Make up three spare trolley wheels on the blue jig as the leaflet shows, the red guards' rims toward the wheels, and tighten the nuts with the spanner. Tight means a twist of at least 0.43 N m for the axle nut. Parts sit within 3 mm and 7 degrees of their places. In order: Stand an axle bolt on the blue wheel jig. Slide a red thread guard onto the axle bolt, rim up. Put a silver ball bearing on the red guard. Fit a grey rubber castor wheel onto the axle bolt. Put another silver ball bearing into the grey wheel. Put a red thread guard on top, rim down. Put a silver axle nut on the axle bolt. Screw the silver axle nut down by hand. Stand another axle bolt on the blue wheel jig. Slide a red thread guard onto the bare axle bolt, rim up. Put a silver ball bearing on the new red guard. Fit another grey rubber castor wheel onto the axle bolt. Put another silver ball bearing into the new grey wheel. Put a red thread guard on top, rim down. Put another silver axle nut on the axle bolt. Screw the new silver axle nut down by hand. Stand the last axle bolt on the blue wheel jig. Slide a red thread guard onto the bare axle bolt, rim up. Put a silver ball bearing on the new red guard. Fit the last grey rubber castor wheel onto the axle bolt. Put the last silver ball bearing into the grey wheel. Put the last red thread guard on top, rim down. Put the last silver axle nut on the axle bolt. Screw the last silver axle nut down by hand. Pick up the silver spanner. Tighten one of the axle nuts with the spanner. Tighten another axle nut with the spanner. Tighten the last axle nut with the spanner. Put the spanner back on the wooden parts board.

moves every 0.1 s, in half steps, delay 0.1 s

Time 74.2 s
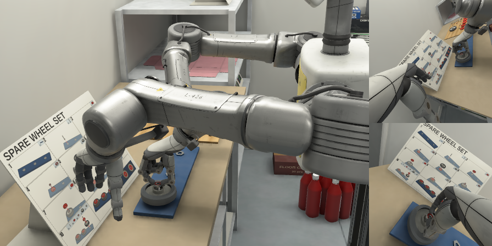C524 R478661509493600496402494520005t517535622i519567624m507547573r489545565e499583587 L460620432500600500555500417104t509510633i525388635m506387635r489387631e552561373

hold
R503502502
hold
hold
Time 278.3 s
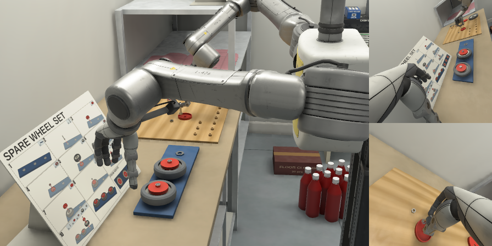C524 R491661648498600501410498543000t518540622i519558624m507549568r489546560e567563689 L464619458500600500555500417104t509510633i525388635m506387635r489387631e556561399

R503498403500492500500t499507497e427498466
R503498403500490500500t499507497e426504464
R503498403500490500500t499507497e425506461
R504500406499490502500t499506498e426506456
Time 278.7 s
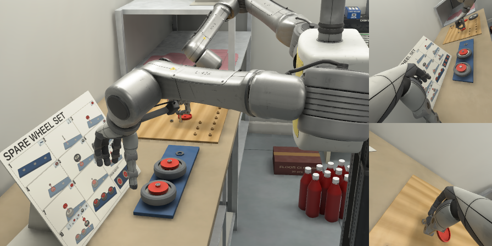C524 R491661628497600501407497538000t518540622i519559624m507549568r489546560e552563682 L464619458500600500555500417104t509510633i525388635m506387635r489387631e556561399

R504498406499490502500t499506498
R504494406499492502500t499506498
R504488406500492500500t499507498
R503478408500490500500t499507498
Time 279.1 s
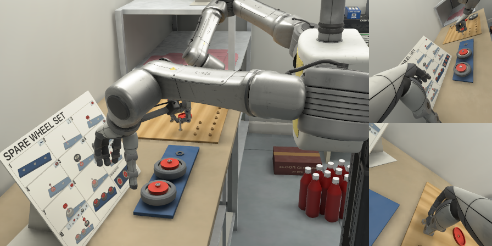C524 R491660609497600501405496532000t518540622i519558624m507549568r489546560e537564671 L464620458500600500555500417104t509510633i525388635m506387635r489387631e556561399

R504468411501490503500t499507498
R504462413501492503500t499507497e448478432
R504466413500492500500t499507497
R503474415500490500500t499507497
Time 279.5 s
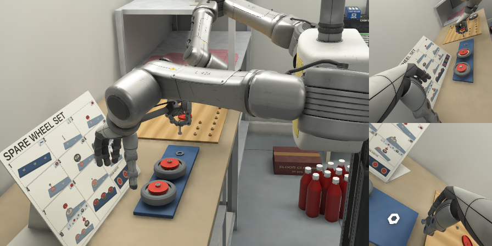C524 R491654590495600501404495526000t518540622i519558624m507549568r489546560e526561658 L464619457500600500555500417104t509510633i525388635m506387635r489387631e556561399

R504488425500492500500t499506498
R503494438499494502500t499506498
R505500458t499506498
R504500479t499507498
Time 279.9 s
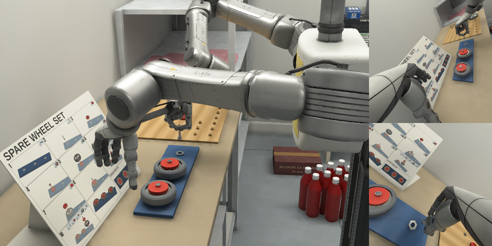C524 R492652577495600501403495522000t518540622i519558624m507549568r489546560e518561647 L464620457500600500555500417104t509510633i525388635m506387635r489387631e556561399

R503500492500498500500t499507498
R502498497t499507497
Rt499507497
R503498499t499506497
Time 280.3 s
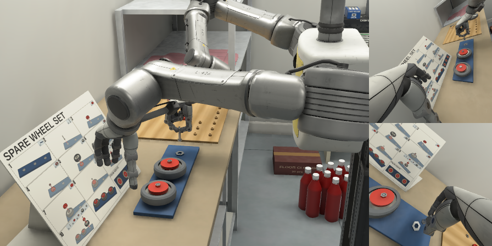C524 R492652575495600501402495521000t518540622i519558624m507549568r489546560e518561645 L464619458500600500555500417104t509510633i525388635m506387635r489387631e556561399

Rt499506498
Rt499507498
Rt499507498
Rt499507498
Rt499507498
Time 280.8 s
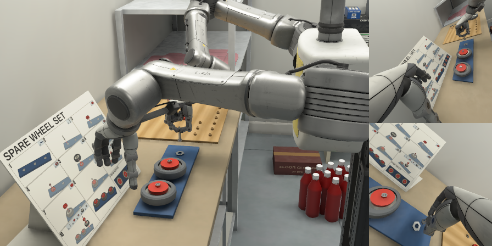C524 R492652575495600501402495521000t518540622i519558624m507549568r489546560e518561645 L464620457500600500555500417104t509510633i525388635m506387635r489387631e556561399

Rt499507497
Rt499507497
R502500504t499507497
Rt498506498
Rt498506498
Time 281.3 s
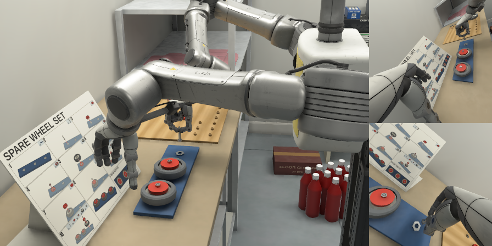C524 R492653576495600501402495521000t518540622i519558624m507549568r489546560e518561645 L464620457500600500555500417104t509510633i525388635m506387635r489387631e556561399

Rt498507498
Rt498507498
Rt498507498
Rt498507497
Rt498507497
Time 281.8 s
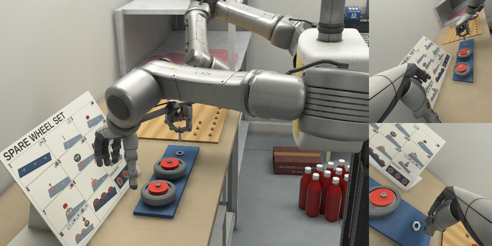C524 R492653576495600501402495521000t518540622i519558624m507549568r489546560e518561645 L464620457500600500555500417104t509510633i525388635m506387635r489387631e556561399

Rt498507497
Rt498506498
R502504501499502502500t498506498
R502520501498506503500t498507498
R504534500500508504500t498507498
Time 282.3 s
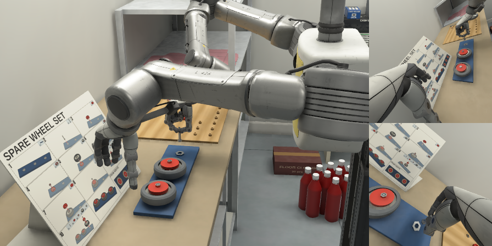C524 R492654575494600501403494523000t518540622i519558624m507549567r489546560e517563645 L464619457500600500555500417104t509510633i525388635m506387635r489387631e556561399

R503544499500510504500t498507497
R503542499500508504500t498507497
R502530501t498507497
R503520502t498506498
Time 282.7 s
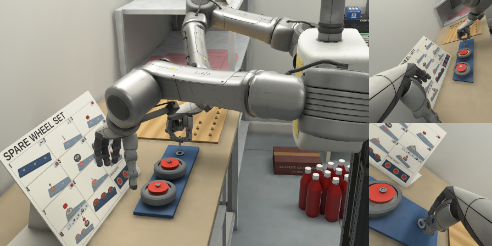C524 R491662575492600501404492528000t518540622i519558624m507549567r489546560e513570642 L464620457500600500555500417104t509510633i525388635m506387635r489387631e556561399

R503514502t498506498
R502512501t498506498
Rt498507498
Rt498507498
